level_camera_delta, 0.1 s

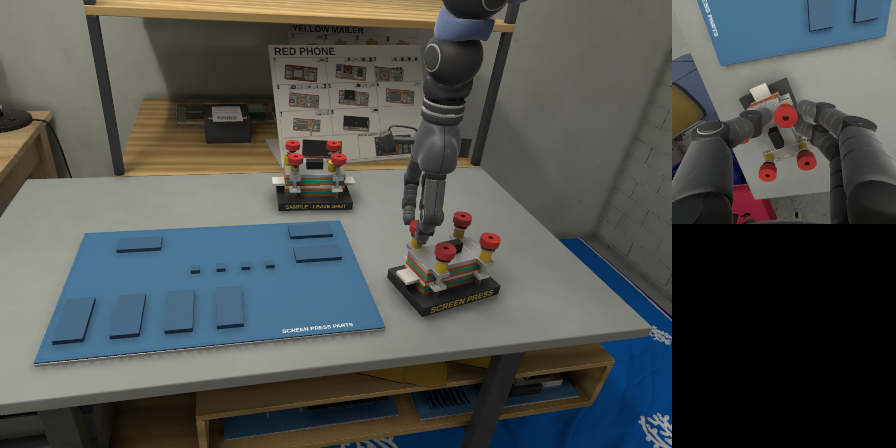R 168 400 675, 0 100 1, 1 -1 100, 31, tips 0 -27 176, 15 27 177, -15 27 178. Base. Camera 522, 4 52 85, 100 -7 0

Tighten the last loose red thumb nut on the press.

R500500500500502500493t500504500i500497500m500496500 B500500500
